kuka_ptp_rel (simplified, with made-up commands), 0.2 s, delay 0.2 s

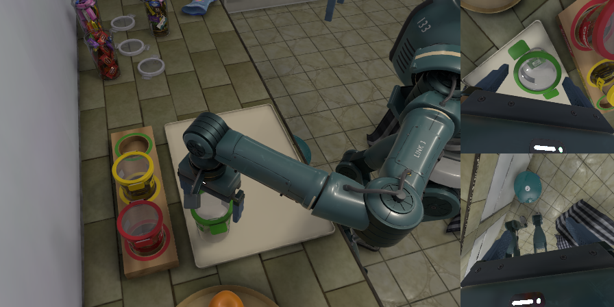R joints 109 52 -90 120 -72 97 -111, 371 -190 194, 0 0 -100, 0 -100 0, 110. L joints 97 88 -90 89 -90 96 -91, 376 556 118, -1 0 -100, 100 -3 -1, 110. Torso joints 372. Base. Camera 146 897 772, 31 -56 -77, -88 -48 0

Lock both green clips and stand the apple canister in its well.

L: PTP_REL {A1 -0.21, A2 1.55, A3 0.50, A4 4.62, A5 -3.95, A6 -1.58, A7 -3.60}
